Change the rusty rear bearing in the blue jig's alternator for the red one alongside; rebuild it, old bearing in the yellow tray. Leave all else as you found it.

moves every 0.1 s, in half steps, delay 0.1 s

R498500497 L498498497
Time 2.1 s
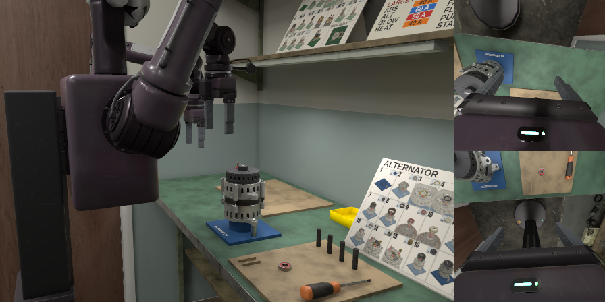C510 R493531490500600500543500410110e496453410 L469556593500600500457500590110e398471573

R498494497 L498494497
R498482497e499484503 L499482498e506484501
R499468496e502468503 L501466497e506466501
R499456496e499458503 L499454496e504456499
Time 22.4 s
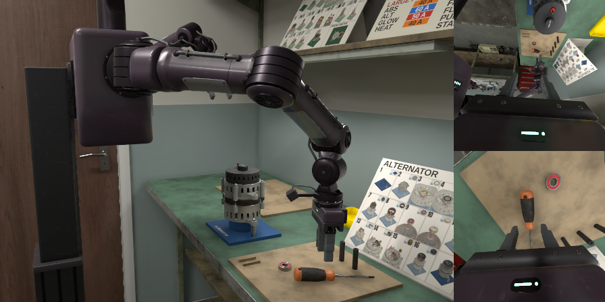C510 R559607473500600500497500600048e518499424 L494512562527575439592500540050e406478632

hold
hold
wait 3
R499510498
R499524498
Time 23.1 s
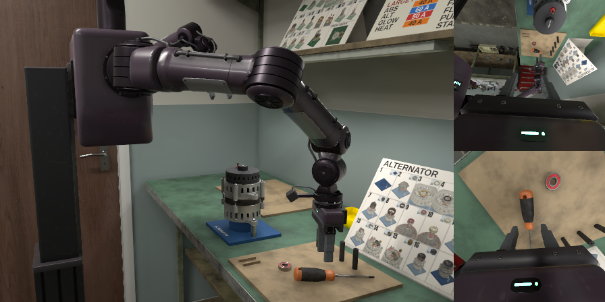C510 R559607473500600500497500600048e519499424 L494512562527575439592500540050e406478632

R499536498
R499542498e509516523
R497544499
R499542498501502497500
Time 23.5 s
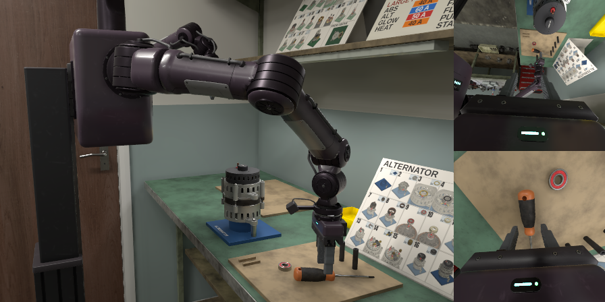C510 R560616473499600500497500600048e520502427 L494512562527575439592500540050e406479632

R498532497
R496518498
R497506499500500500500
hold
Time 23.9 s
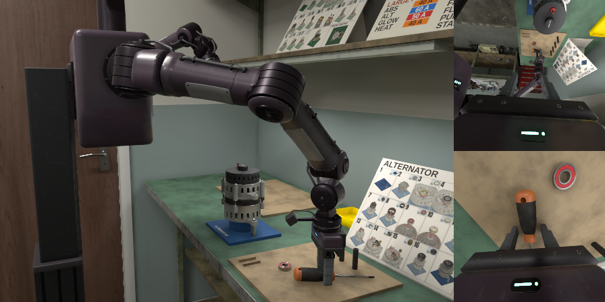C510 R560622473500600500498500600048e520506429 L494512562527575439592500540050e406479632

hold
R497498499500500500460
R497498499500500500460
R497498499500500500460
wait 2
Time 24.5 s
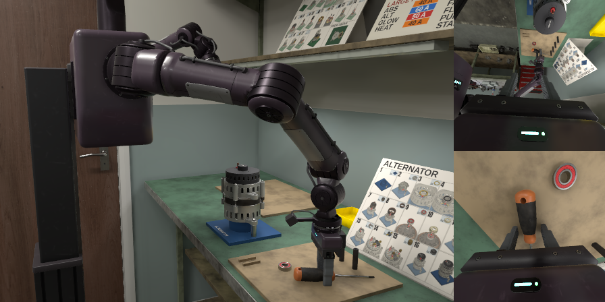C510 R559623473500600500498500600047e520506430 L494512562527575439592500540050e406479632

R499498498500500500460
hold
hold
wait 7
R498486501 L496500498
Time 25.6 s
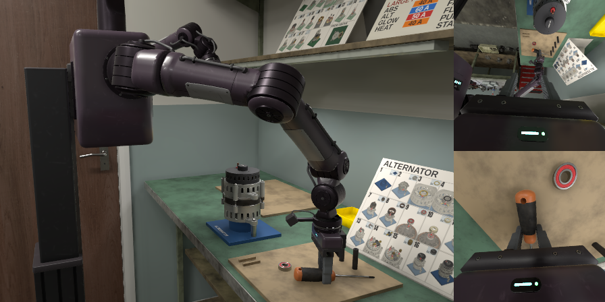C510 R560622473500600500498500600029e520506430 L494512562527575439592500540050e406479632

R498472501
R497456499
R496444498 L497500499
R497428499
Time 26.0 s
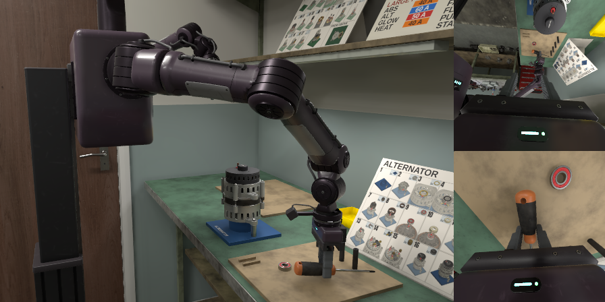C510 R559617473500600500498500600028e520503428 L494512562527575439592500540050e406479632

R498416501
R495412503501502502500
R488412511504504502500
R480414521505510504500e493468490
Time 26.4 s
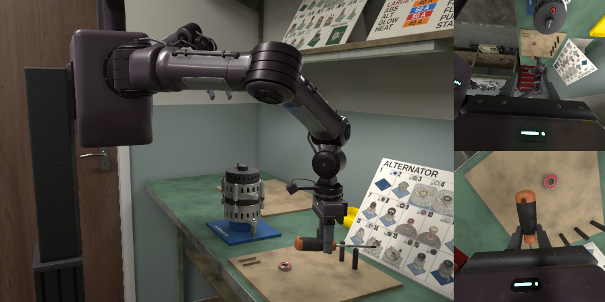C510 R559600473500600500499500600028e518496422 L494513561527575439592500540050e406479632

R474418530506514505500e497470495
R464422542510518508500e495476493
R456426552514524510500e496482498
R450428561516528513500e497476499
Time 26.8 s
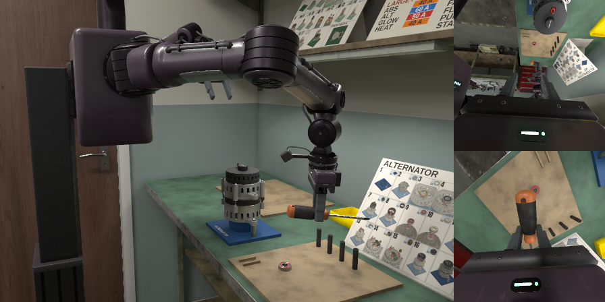C510 R554582480497600506509494599028e515490418 L494513561527575439592500540050e406478632

R445432568516530513500e498478501
R442434571516532516500e501484504
R442434571517532517500
R442434571517530517500
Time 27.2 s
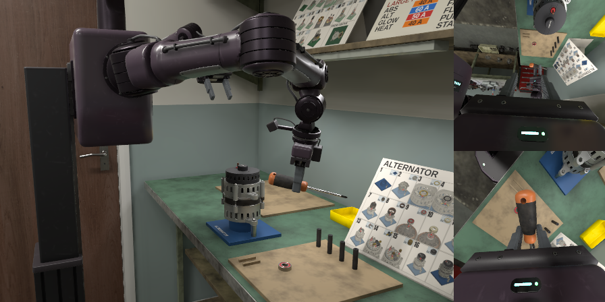C510 R544569492491598518529485595028e514485417 L494513562527575439592500540050e406478632

R444436570517530517500
R442434571515530519500
R442434571515530521500
R441438573515530521500
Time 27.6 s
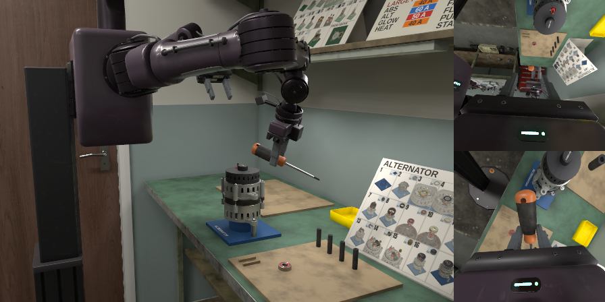C510 R531553510484593534555480581028e514484417 L494513562527575439592500540050e406478632

R439442574515528521500
R437446575514528524500
R437452578514528527500
R435458579514526527500
